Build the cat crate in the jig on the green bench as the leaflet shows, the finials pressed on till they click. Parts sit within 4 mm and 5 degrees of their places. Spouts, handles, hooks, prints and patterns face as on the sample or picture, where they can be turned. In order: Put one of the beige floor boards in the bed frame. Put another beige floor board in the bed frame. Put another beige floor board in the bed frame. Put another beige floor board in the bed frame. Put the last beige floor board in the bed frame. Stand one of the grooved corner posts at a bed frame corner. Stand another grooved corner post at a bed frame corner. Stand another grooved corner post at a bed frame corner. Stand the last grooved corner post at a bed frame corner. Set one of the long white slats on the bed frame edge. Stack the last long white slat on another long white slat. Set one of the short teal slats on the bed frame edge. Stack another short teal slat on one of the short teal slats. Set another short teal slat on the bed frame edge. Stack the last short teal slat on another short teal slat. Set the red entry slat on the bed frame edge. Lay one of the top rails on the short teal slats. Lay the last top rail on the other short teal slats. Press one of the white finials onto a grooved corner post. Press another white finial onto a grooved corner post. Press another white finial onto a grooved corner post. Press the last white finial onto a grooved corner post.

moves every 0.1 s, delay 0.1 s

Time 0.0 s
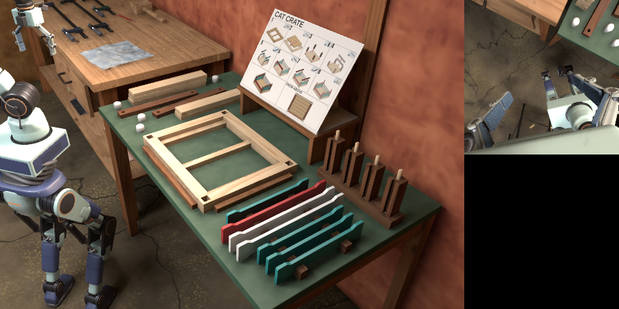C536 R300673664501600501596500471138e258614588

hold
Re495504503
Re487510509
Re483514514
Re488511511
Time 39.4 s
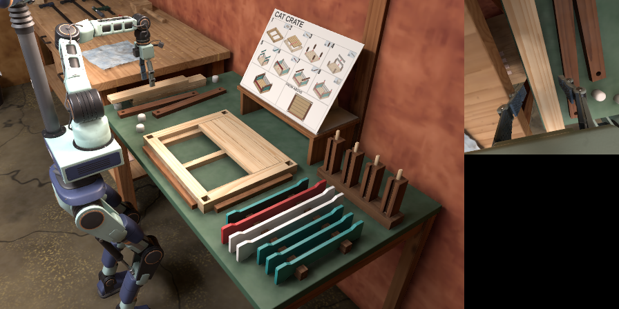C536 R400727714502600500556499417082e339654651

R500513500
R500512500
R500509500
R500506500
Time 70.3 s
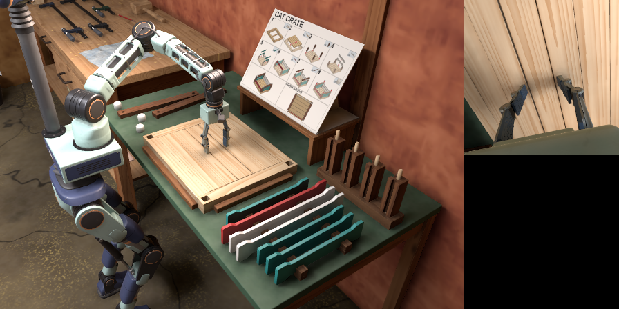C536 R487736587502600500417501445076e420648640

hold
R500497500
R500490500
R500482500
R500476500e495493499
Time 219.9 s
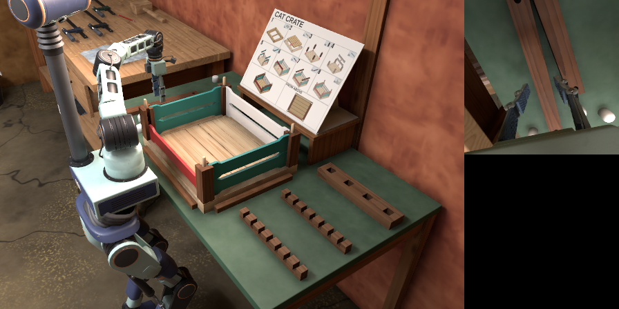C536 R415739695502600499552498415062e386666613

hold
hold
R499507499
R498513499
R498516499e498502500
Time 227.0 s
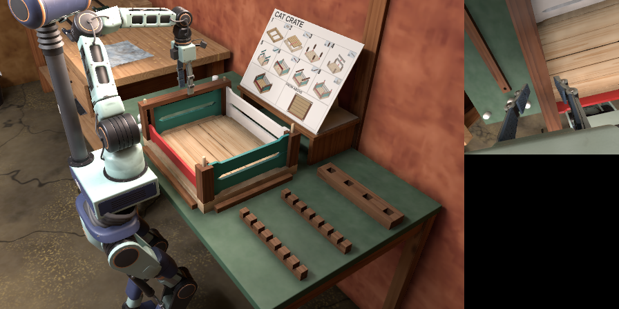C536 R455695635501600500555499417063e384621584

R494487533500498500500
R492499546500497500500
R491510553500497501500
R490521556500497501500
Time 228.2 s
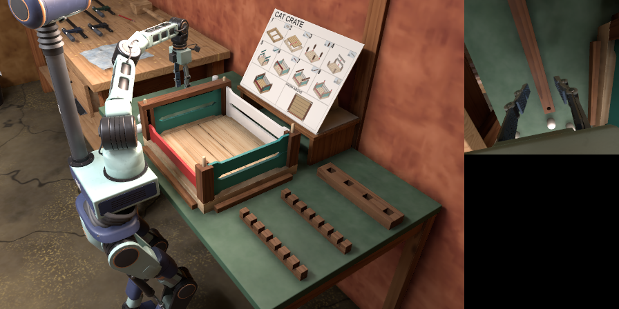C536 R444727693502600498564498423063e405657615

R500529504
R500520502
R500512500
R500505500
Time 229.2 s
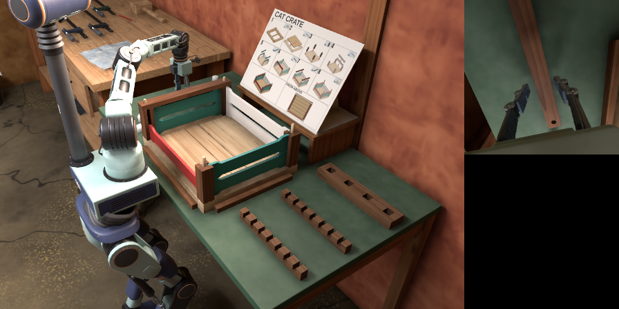C536 R444739695502600500565499424063e404664617

R501513499
R500517499499500500500
R500516500
R500513500
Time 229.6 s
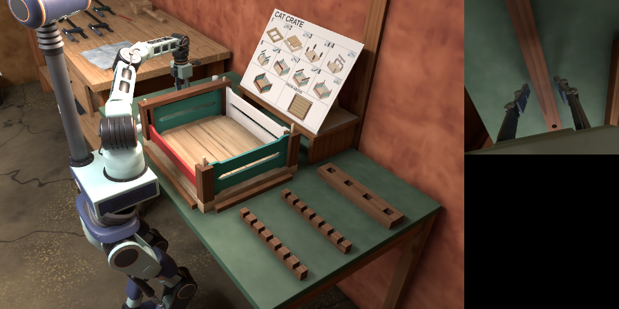C536 R444743694502600499564498423063e404666617

R500508500
hold
R500501500
hold
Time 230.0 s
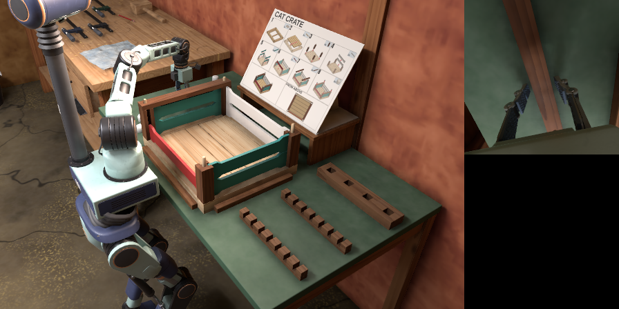C536 R444747694502600499564498423063e404668618

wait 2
R500500500500500500460
R500500500500500500460
R500500500500500500460
R500500500500500500460
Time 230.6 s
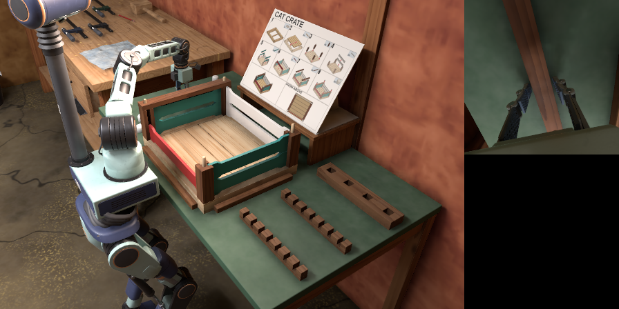C536 R444747694502600499564498423049e404668618

R500500500500500500490
R500500500500500500490
R500496500500500500490
R500489500
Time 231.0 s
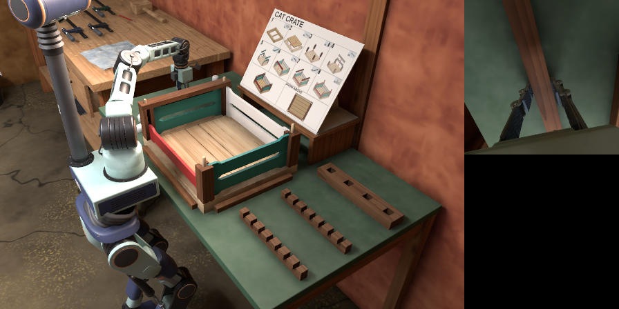C536 R444747694502600499564498423044e404668618

R500476500
R500462500
R501452497
R504449491
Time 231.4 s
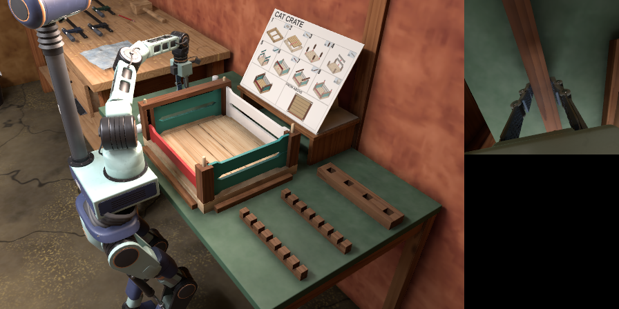C536 R444737694502600499564498423044e404664617

R508449479
R513448464500501500500
R517448453
R520449447
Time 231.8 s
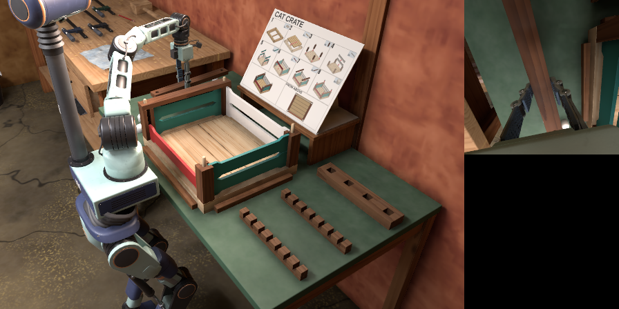C536 R448715685501600500564499423044e401649611

R521449443499501499500
R522449442
R522451442499501500500
R522458444
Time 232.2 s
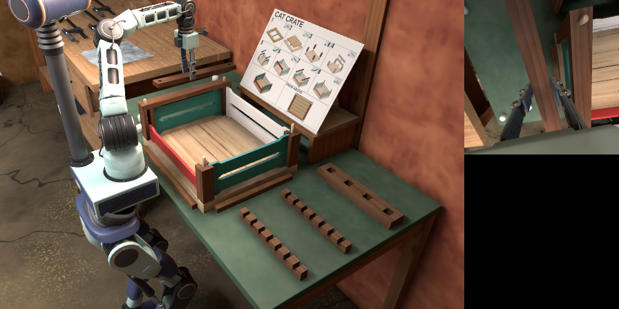C536 R457693661502600501562500422044e395631599

R522469443498501499500
R522483442498502499500
R523493443
R523498443
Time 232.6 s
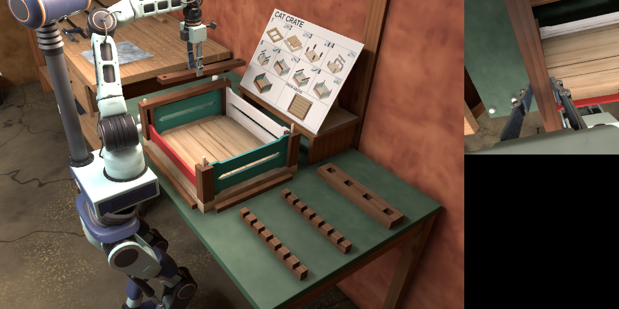C536 R466679637501600500561499421044e395619587

R523499442499501499500
R522499443
R523499444500501499500
R523499444500502499500e508488483
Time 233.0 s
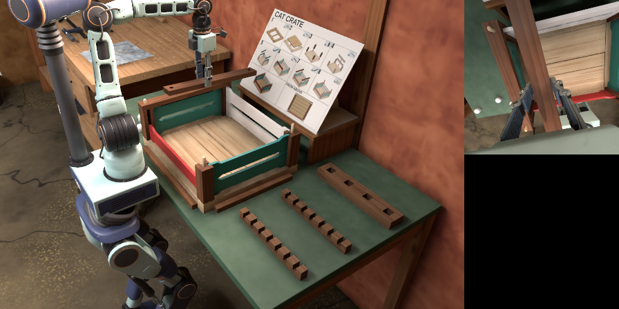C536 R477679611501600500560499420044e396611576

R523499442e510490485
R523499444e511493490
R523499444499501499500e514495492
R523499443e517494490
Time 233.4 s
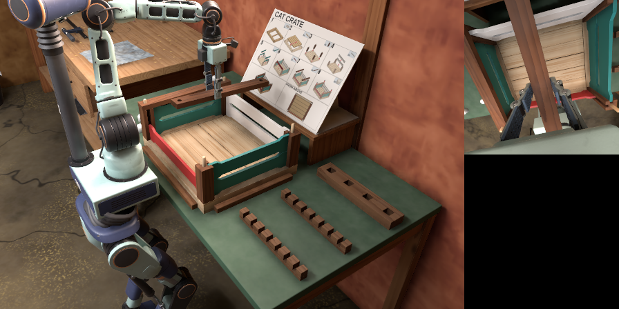C536 R487679587501600501558500419044e400606569

R523499444499502499500e519494491
R523499444e522493487
R523499444e523492480
R523499444500501499500e524491474
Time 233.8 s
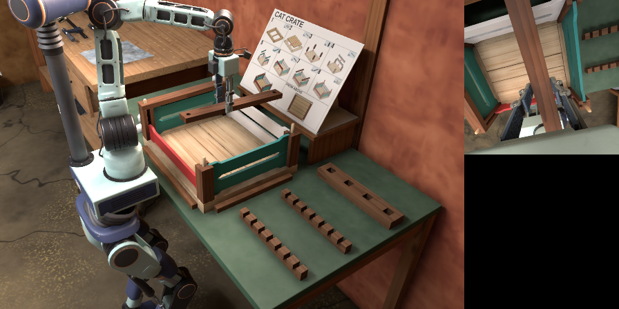C536 R497679562501600500557500418044e409603564

R522502447e524492472
R520509452499501499500e522494473
R516516464499501499500
R510520479
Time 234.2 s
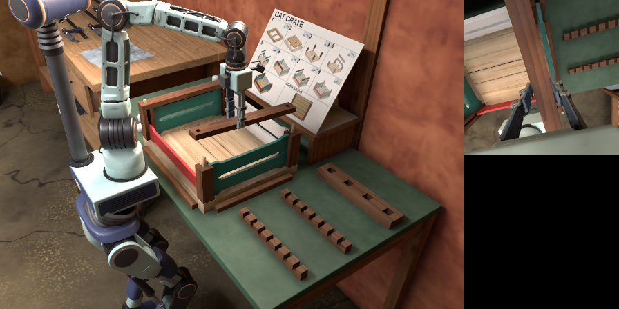C536 R506681539501600500556500417044e420599551

R505519491
R502513498
R501506500
hold
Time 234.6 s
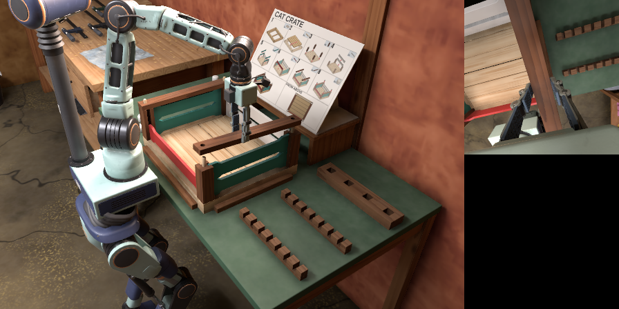C536 R509689533501600500555499417044e424599550

hold
hold
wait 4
R500502499502500498500
R500505499503500497500
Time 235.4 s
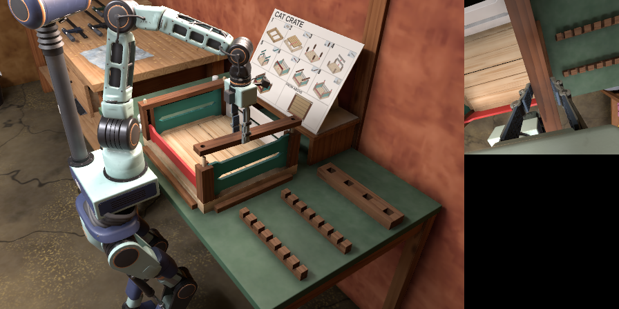C536 R509689533502600500555499416044e424599550

R500506498503500497500
R501506499
R501507500501500498500
R500508500500500499500
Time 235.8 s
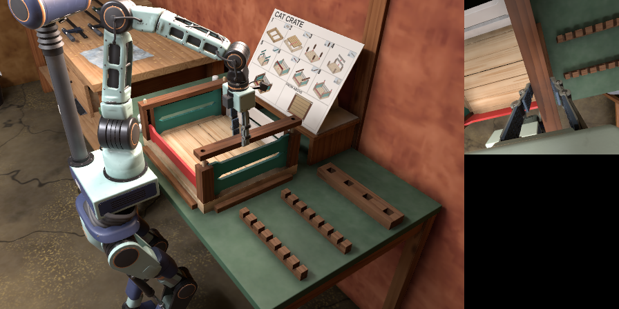C536 R509692533505600503555500416044e423599546

R500510500
R500512500
R500513500
R500512500
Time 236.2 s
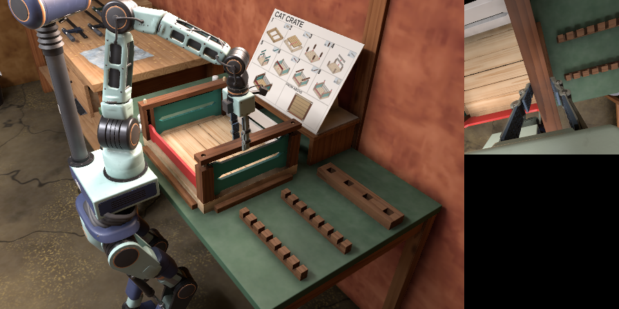C536 R509696533506600503555500416044e424599547

R500510500
R500507500
R500503500
hold
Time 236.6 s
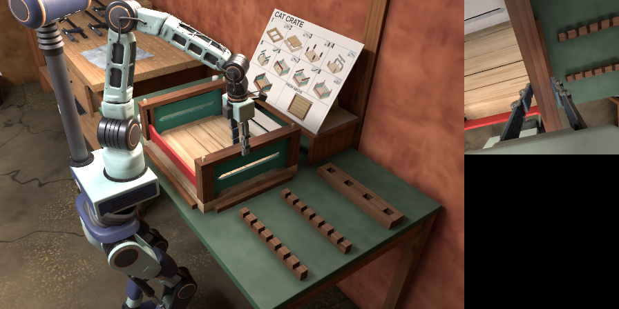C536 R509701533506600503555499416044e425599548

hold
R500501500500500500510
hold
hold
hold
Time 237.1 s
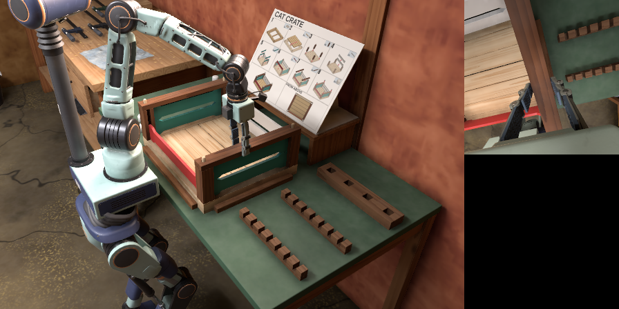C536 R509701533506600503555499416052e425599549

R500496500
R500489500
R500479502
R500469505
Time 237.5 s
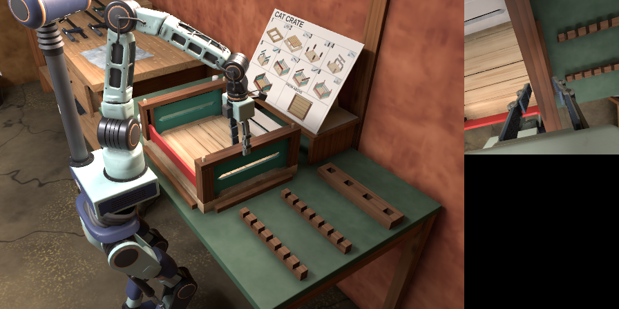C536 R509699533506600503555499416054e424599548

R499468517
R497475534499499501500
R495486551499498502500e493504524
R492495562499498503500e494506530
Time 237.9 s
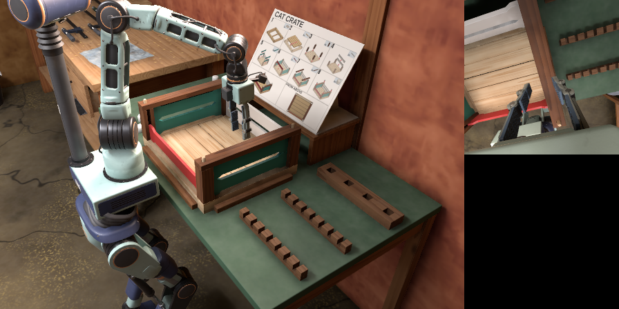C536 R509687540506600503555499417054e419598547

R489500565499499503500
R485500565499498502500
R483500561499498502500
R480500559499498502500
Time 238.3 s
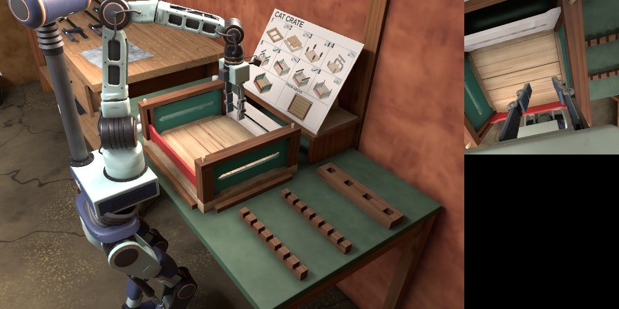C536 R504685568503600501558499418054e416601560

R478501555499498503500
R475500552
R472500549500498502500
R469500546499498502500
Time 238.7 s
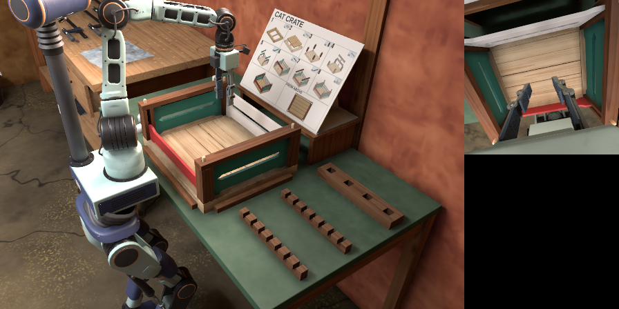C536 R494685592500600498560499420054e411605569

R466500543499498503500
R463500541499498503500
R461499537499498502500
R458500535499498502500
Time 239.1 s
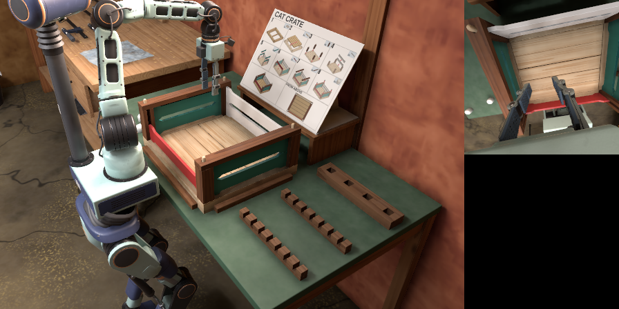C536 R479685611497600496562499422054e404608574

R455500532499498503500
R453500529499498503500
R449500527499498502500
R447500523499498502500
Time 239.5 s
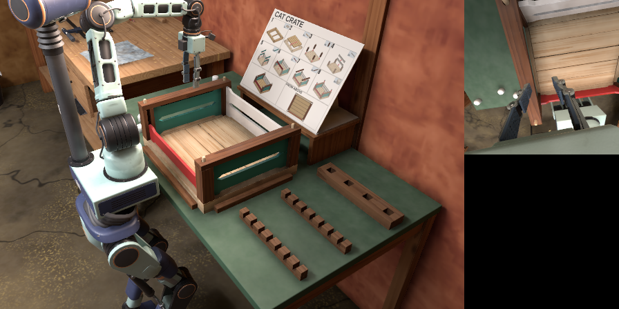C536 R459685625495600494565499424054e395611576

R444502520498498503500
R441507517498499503500
R438518514498499502500
R435533511499498502500
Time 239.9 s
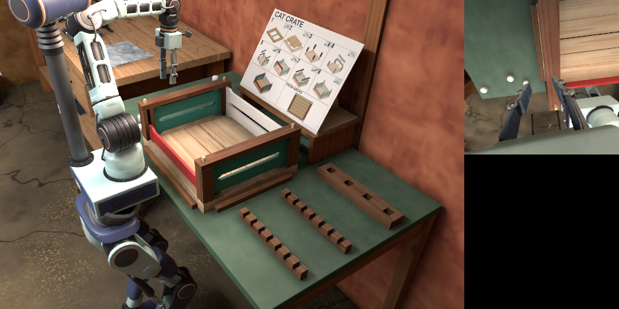C536 R435686634492599491566498425054e384613574

R439544508499498502500
R445548505498499503500
R458550503
R476551501
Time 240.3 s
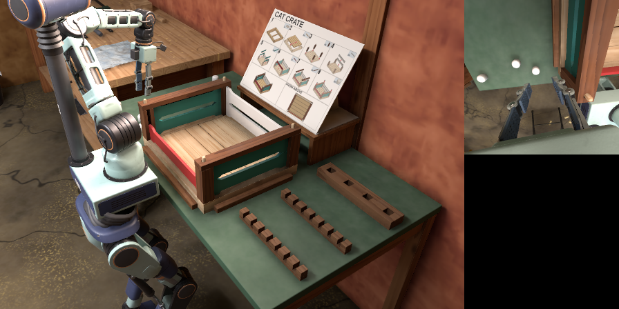C536 R408703638490599488568498427054e371618573

R490549500
R498547500
R500540500
R501532499
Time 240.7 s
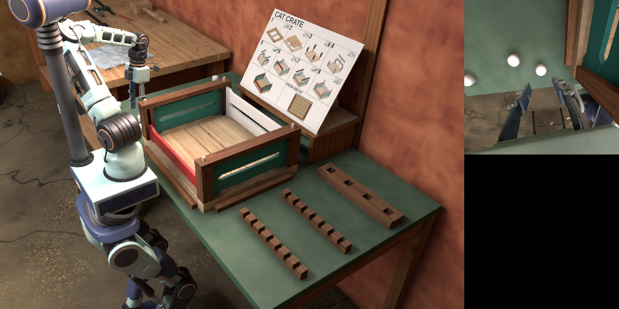C536 R401725638489599488569498427054e366626578

R500522499
R500513500
R500505501
hold
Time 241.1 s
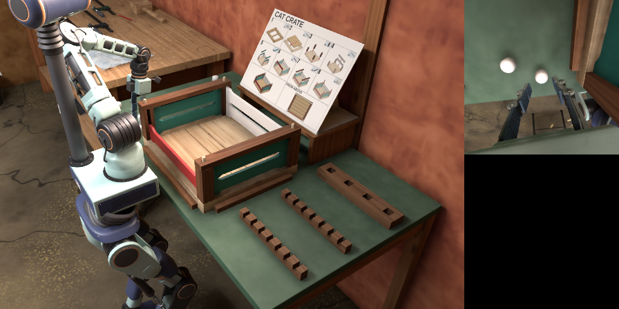C536 R402736638489599488568499427054e364630582

hold
R500500500
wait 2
R501508499
R502516499500500501500
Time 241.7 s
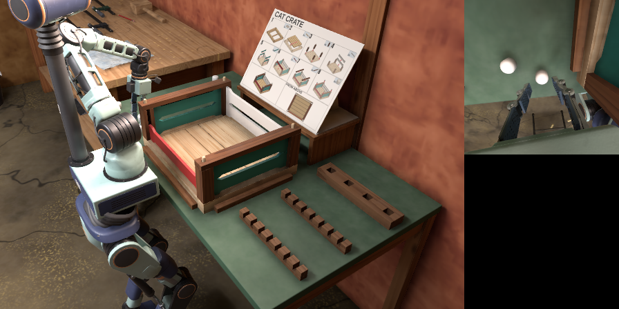C536 R402736638489599488569499427054e364630582

R502520500
R501519500
R500515499
R500508500
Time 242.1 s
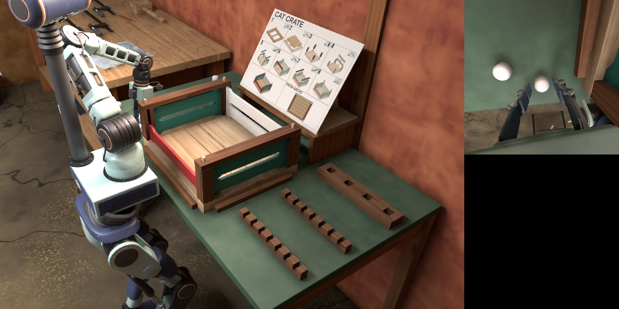C536 R402745638488599488569499427054e365634586

R500504500
hold
R500500500
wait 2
R500500500500501500460
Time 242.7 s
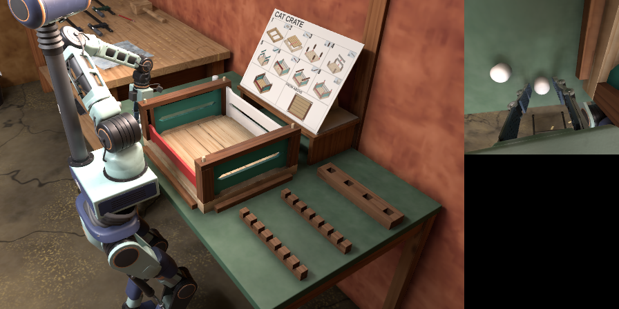C536 R402746638488599488569499427054e364635586

R500500500500501500460
R500500500500500500460
R500500500500500500460
R500500500500500500466
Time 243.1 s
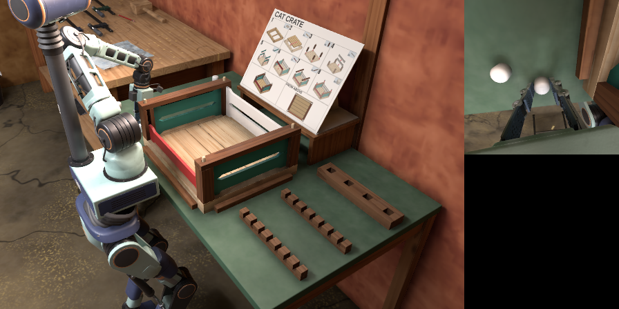C536 R402746638488599488568499427034e364635586

hold
R500496500
R500489500
R500477500
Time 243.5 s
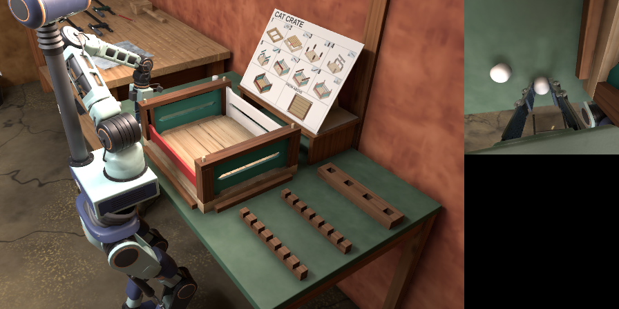C536 R402746638488599488568499427033e364634586

R500464500
R499455500
R499451500
R500449500500499500500
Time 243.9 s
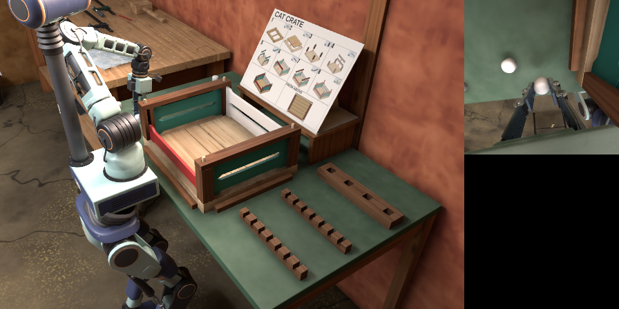C536 R402731638488599489568500427033e365628580

R501449499
R508449494499499500500
R520449487499498500500
R532449477499497501500
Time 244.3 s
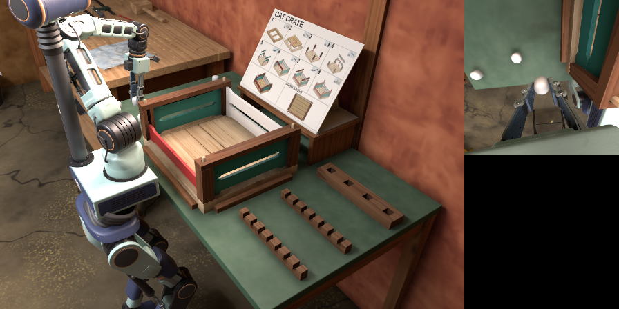C536 R403709637489599489569500427033e369619572

R541449469499497501500
R546453464499496500500e514485483
R547459461499496499500e501497494
R545470459499496499500e496503501
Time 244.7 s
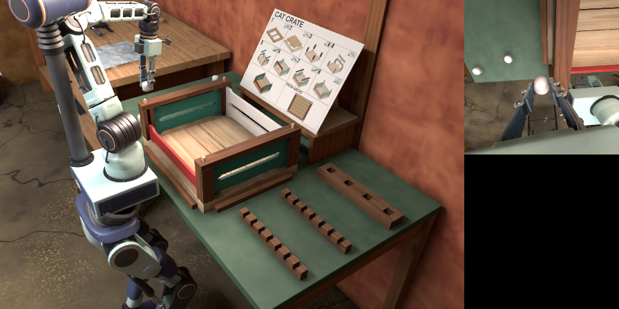C536 R420687625488599489572501430033e377610563

R543483458499495500500e498503505
R541494456498495500500e500502506
R538499456498496499500e503501505
R536501454499496499500e503502506
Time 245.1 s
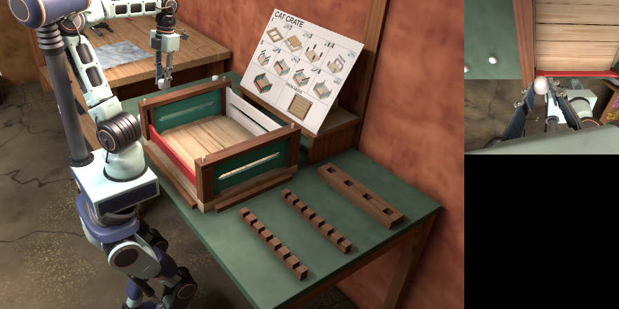C536 R439678607489599488576501435033e377610563

R535501453499495499500e504502507
R534500451499496499500e506501508
R531500450499496499500e508501510
R528500449499496499500e510500509
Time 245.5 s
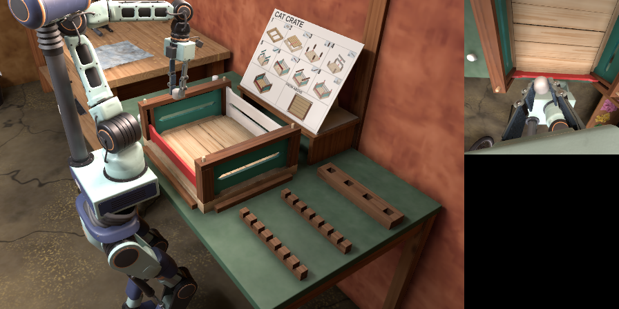C536 R454678586490599487580500440033e380610565

R527501448499495499500e513499508
R526501446499495499500e515498506
R524500445499496499500e517497504
R521500443499496499500e519496503
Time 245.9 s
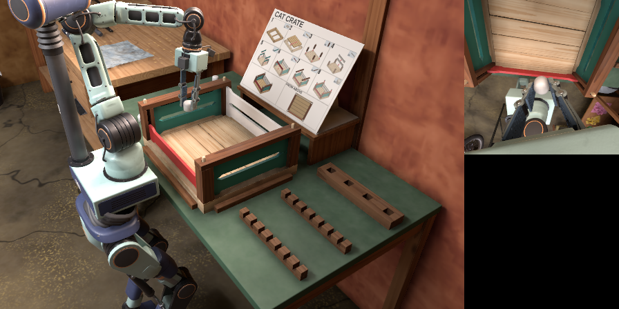C536 R466679564491599486583500445033e385609567

R519500442499495500500e521495502
R517500441499495500500e523494500
R516500440499496499500e525494499
R513504442499496499500e525495498
